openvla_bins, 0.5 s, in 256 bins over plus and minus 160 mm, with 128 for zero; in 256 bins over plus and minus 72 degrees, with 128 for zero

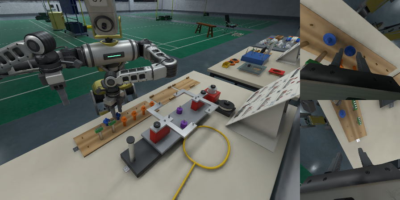R -338 -7 541, -1 81 59, 55 50 -67, 50. L -183 71 758, 0 81 58, 45 -52 72, 40. Base. Camera 559, 1 -81 -58

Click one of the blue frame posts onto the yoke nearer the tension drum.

129 128 129 128 129 128 115 128 131 130 128 128 128 0 128 128 128
